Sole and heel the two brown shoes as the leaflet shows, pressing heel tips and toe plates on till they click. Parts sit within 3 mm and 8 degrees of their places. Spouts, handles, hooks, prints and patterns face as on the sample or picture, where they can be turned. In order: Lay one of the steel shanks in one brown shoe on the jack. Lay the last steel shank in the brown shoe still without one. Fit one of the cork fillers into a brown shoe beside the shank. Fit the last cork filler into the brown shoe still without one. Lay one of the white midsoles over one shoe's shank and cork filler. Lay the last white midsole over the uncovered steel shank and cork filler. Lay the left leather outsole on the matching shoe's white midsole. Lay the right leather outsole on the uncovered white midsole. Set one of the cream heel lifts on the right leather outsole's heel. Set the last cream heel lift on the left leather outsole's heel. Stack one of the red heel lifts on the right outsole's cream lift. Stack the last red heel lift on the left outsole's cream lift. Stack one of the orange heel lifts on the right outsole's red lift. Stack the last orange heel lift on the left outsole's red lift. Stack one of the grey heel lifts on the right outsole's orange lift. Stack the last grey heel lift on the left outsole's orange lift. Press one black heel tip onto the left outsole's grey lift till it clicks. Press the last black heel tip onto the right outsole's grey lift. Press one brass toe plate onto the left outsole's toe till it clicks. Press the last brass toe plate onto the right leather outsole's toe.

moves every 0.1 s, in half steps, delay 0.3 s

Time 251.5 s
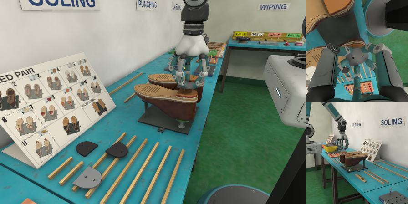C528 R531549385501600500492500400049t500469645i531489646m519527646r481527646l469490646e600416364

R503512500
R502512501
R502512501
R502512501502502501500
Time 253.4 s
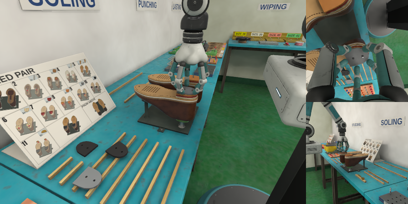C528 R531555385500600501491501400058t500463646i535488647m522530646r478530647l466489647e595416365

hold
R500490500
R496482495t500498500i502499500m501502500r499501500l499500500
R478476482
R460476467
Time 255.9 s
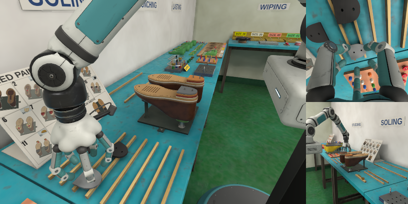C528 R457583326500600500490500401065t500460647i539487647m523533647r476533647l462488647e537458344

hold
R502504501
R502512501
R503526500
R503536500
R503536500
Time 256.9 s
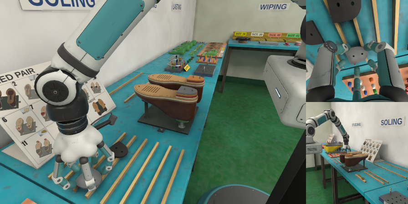C528 R457590326500600500490500401065t500460647i539487647m523533647r476533647l462488647e535463343

R504498501t500502500i498501500m499498500r501498500l502501500
Rt500505500i495502500m497496500r503496500l506502500
Ri495502500m497496500
R502498501t500505500i495502500m497496500r503496500l506501500
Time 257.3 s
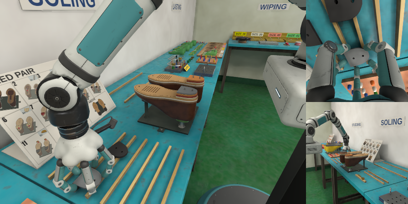C528 R457593326500600500490500401065t500460647i539487647m523533647r476532647l462488647e534465343

Rt500505500i499500500m500499500r503496500l501500500
Rt500500499r504495500
Rt500502499i494502498m497495498r503497498l506502498
Rt500505498i491503497m494493497r504495497l510503497
Rl509503497
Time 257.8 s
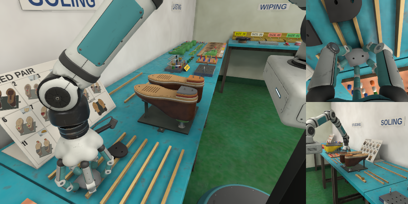C528 R457593326500600500490500401055t500465647i535489647m521530647r479529647l466489648e534465343

Rm496495498r502496498
Rr502496499
R503500502
hold
R502498501
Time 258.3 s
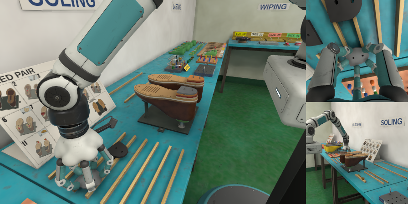C528 R457592326500600500490500401049t500468645i532489646m519527646r482527646l469490646e534465343

hold
R504496501
R504494501
R502490501
R502486501
R502484501t500501500
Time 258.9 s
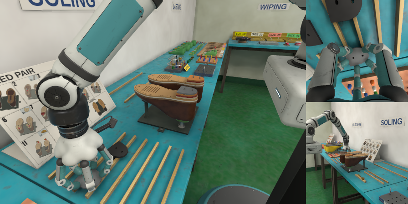C528 R457592326500600500490500401049t500468645i532489646m519527646r482527646l469490646e534464343

R503486500
hold
hold
hold
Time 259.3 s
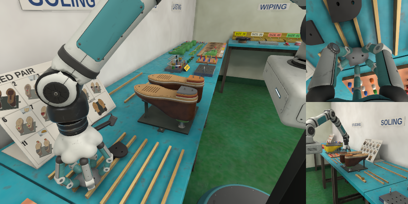C528 R457590326500600500490500401048t500468645i532489646m519527646r482526646l469490646e535463343

R505494506m498496499
R512488511
R523480523
R533472533
R547462548
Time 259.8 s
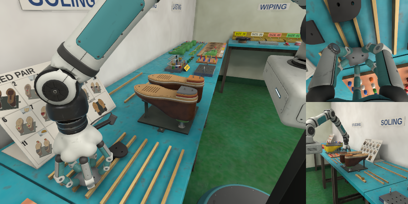C528 R457589326500600500490500401047t500469645i532489646m519527646r482526646l469490646e535462343

R559452559
R566444569
R571442572
R574442575
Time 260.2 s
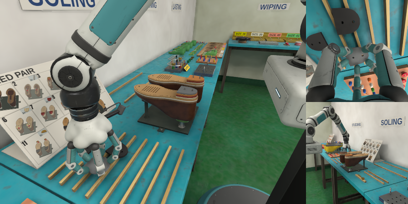C528 R463584333500600500490500401047t500469645i532489646m519526646r482526646l469490646e540454347

R576442576
R575440578
R575440578
R573440576
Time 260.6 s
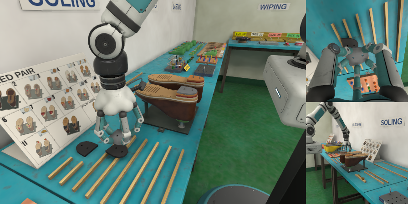C528 R478572348499600500490500401047t500469645i532489646m519526646r482526646l469489646e552438355

R573442576501498498500
R575446578
R577452579
R578462580
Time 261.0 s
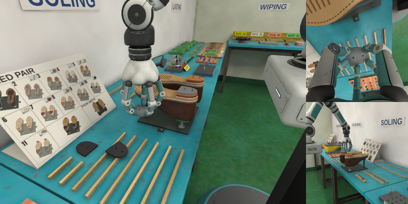C528 R492562362499600500490500401047t500469645i532489646m519526646r482526646l469489646e568426362

R580474581
R580486584
R581494587
R582498588
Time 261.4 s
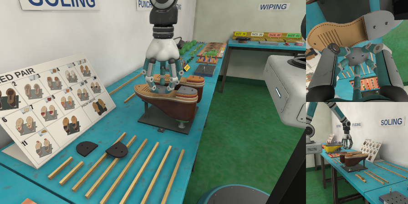C528 R510550381499600500490500400047t500469645i532489646m519526646r482526646l469489646e584419366

R584502586501498498500
R578502580
R570502574
R557502562
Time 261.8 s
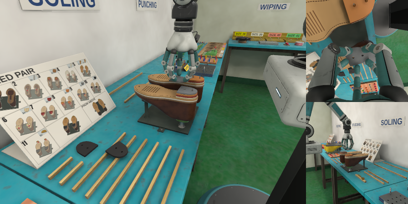C528 R527548399499600500490500400047t500469645i532489646m519526646r482526646l469489646e595417368

R545502547
R530500531
R516498519503500500500
hold
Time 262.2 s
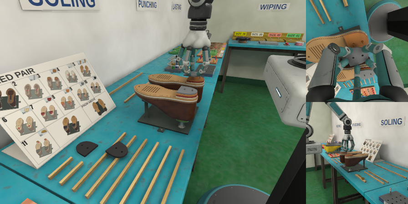C528 R542549414500600499491499400047t500469645i532489646m519526646r482526646l469489646e600416369

R500500503
hold
R502500501
hold
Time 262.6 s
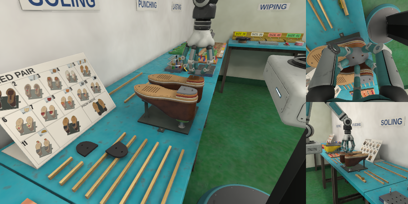C528 R546549419500600500491500400047t500469645i532489646m519526646r482526646l469489646e601416370

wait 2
R500502500
R501506498
R501508498
R503510500
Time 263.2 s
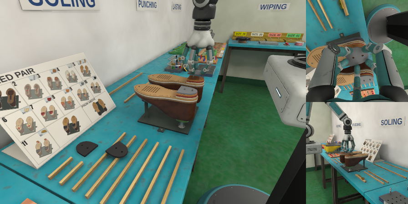C528 R546549419500600501491501400047t500469645i532489646m519526646r482526646l469489646e601416370

R502512501
R502514501
R502514501
R503512500
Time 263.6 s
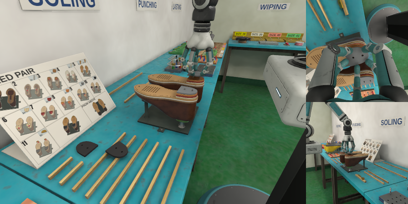C528 R546551418500600501491501400047t500469645i532489646m519526646r482526646l469489646e600416371

R503508500
hold
hold
hold
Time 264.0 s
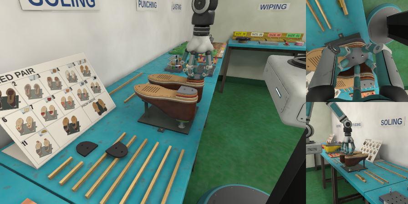C528 R546554419500600501491501400047t500469645i532489646m519526646r482526646l469489646e598417373

hold
R501502498
hold
hold
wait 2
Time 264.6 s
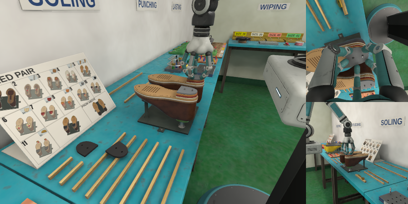C528 R546555419500600501491501400047t500469645i532489646m519526646r482526646l469489646e597417373

Rt500499500i496502498m499497499r501498499l504502498
Rt500496501i500501499m501501500r498501500l500501499
Rt500492501i504500500m504504500r496505500l495499500
Rt500491502i505499501m504506501r495506501l493498501
Rt500491502i505499501l494498501
Rt500496501
Rt500499500m501501500
hold
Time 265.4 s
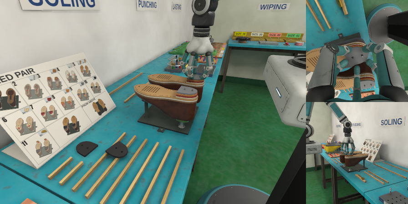C528 R546555418500600501491501400056t500464646i535489646m521529646r479529646l466489646e597417373

hold
R500492500
R496484495
R483474483501502498500
R464470467501504498500
R442474447500506500500
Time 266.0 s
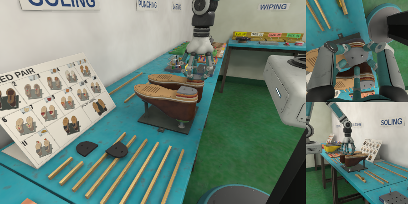C528 R546555418500600501491501400063t500460647i538488647m523532647r477531647l463488647e597417373

R425484432499508502500
R415494423499508502500
R412502420497508500500
R412508420497510500500
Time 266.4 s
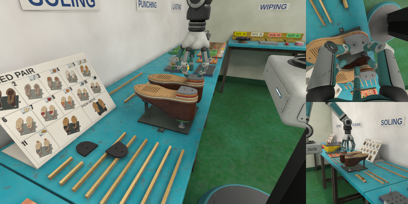C528 R538549411501600501489502401063t500460647i538488647m523532647r477531647l463488647e598416369

R412512420499510502500
R412518420499510502500
R413524422499510502500
R418536425499508502500
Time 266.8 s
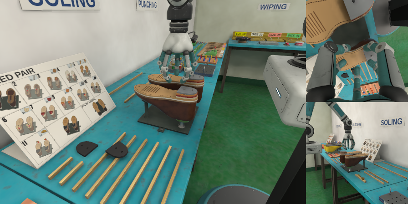C528 R519549395501600501482501402063t500460647i538488647m523532647r477531647l463488647e589418368

R422546427499508502500
R425556432499508502500
R429564435498508503500
R432572437498508503500
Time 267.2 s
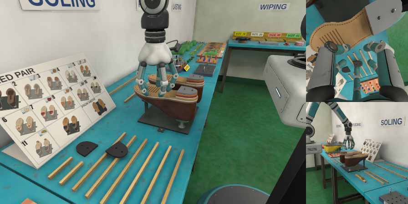C528 R501555378501600501475502403063t500460647i538488647m523532647r477531647l463488647e574423366

R435574439499508502500
R440570446499506502500
R449560454499506502500
R466540469
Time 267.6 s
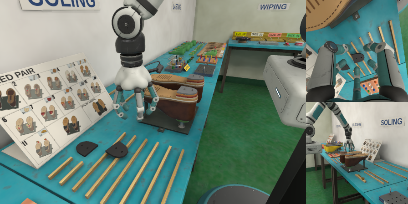C528 R486566365501600501470501405063t500460647i538488647m523532647r477531647l463488647e557434361

R482522485499502502500
R495506494
R500500500
R502498501
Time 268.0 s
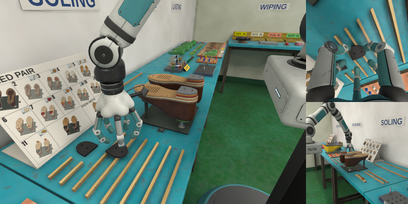C528 R473581353501600501466501406063t500460647i538488647m523532647r477531647l463488647e545446357

R502500501
hold
hold
hold
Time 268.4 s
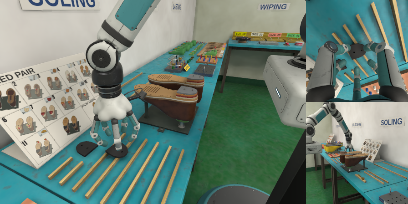C528 R472582352501600500465501406063t500460647i538488647m523532647r477531647l463488647e544447356

hold
hold
R503496502
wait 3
R503504500
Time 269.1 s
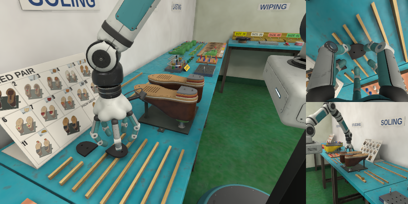C528 R472582352500600500465501406063t500460647i538488647m523532647r477531647l463488647e544447356

R501512498
R500526500
R500536500
R500534500
R503526500
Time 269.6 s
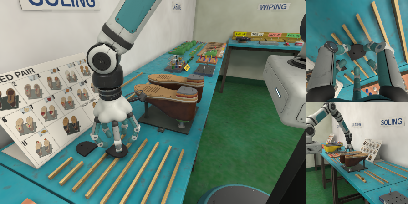C528 R472585352501600500465501406063t500460647i538488647m523532647r477531647l463488647e543448356

R504516501
R502506501
R502500501
hold
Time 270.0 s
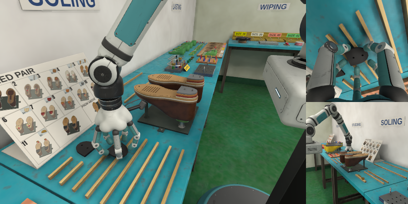C528 R472592352501600500465501406063t500460647i538488647m523532647r477531647l463488647e540452356

Rt500502500i498500500m499499500r501498500l502501500
Rt500505500i495501500m497496500r503496500l505502500
Rt500505500r503496500l505502500
Rt500505500i495502500m497496500r503496500l506502500
Rt500505500i498501500m497496500r503496500l501500500
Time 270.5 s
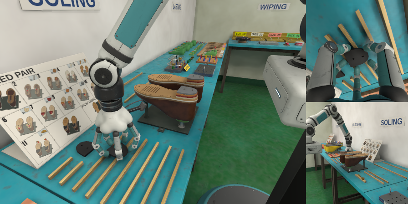C528 R472592352501600500465501406063t500460647i538488647m523532647r477531647l463488647e539453356

Rt500503500i499500500m500500499r500499500
Rt500503499i494502498m497496498r503496498l507502498
Rt500504498i492503497m496494497r504494497l509503497
hold
Rt500505498
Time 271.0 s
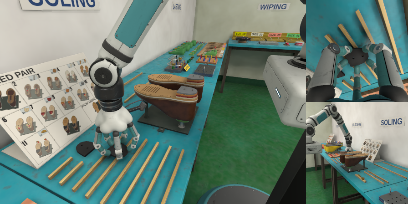C528 R472592352500600500465501406053t500466647i534489647m521529647r480528647l466489647e539453356

R502500501i494502498m497496499r503495498l506502498
R502498501
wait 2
R504496501
hold
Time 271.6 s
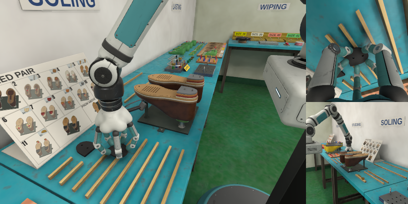C528 R472592352500600500465501406047t500469646i531489646m519526646r481526646l470490646e539453356

R502494501
R502490501
R502486501
R502486501
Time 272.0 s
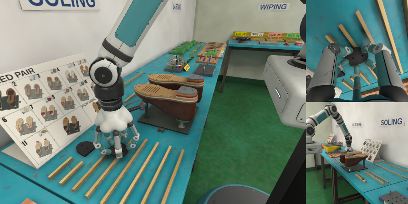C528 R472592352500600500465501406047t500469646i531489646m518526646r482526646l470490646e539452356

R502486501
hold
hold
hold
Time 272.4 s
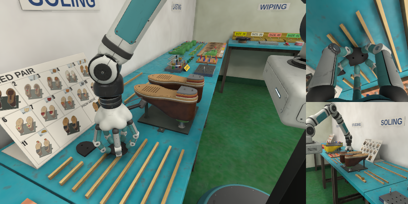C528 R472590352500600500465500406047t500469646i531489646m518526646r482526646l470490646e540451356

hold
hold
hold
hold
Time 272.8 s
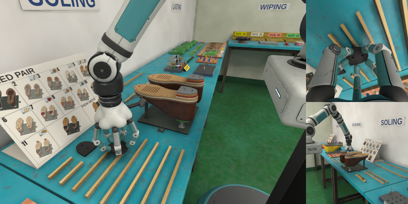C528 R472589352501600500465501406044t500472645i531489646m518526646r482525645l470489647e541451356

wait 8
R506492502
R511484508
R520470517499498502500
R529456525
R539438535500496500500
R548424544501494498500
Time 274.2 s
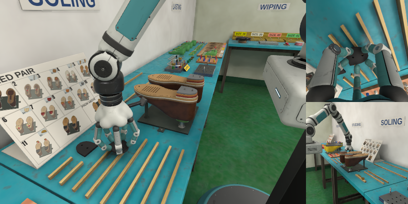C528 R473588353501600500465501406044t500472645i531489646m518526646r482525645l470489647e542449356

R556414549501494498500
R561410553500494500500
R564412555500492500500r502497499
R567418557501492498500
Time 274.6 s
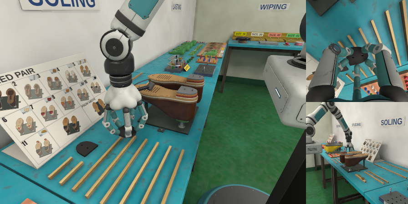C528 R480576360500600500468500405044t500472645i531489646m518526646r482525645l470489647e551439360

R571432562501492498500
R575446568501492498500
R581464572501492498500
R586478576501490498500
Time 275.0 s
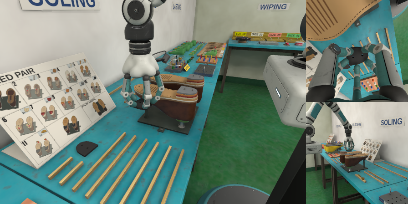C528 R493557371500600500473500404044t500472645i531489646m518526646r482525645l470489647e569426364

R590490581501490498500
R591494582503490500500
R593498583503490500500
R593498583501490498500
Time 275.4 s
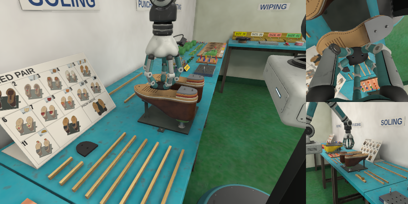C528 R510549386500600501480501402044t500472645i531489646m518526646r483525646l470489647e585419367

R587498578501490498500
R580500571501490498500
R566500559503492500500
R551500546503494500500
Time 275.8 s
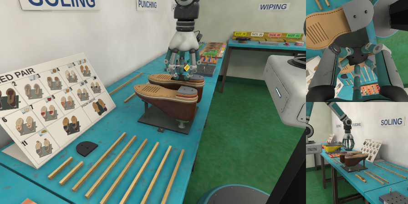C528 R530548404500600501487501401044t500472645i531489646m518526646r483525646l470489647e596417368

R532498530
R517498517501498498500
R507500507
hold
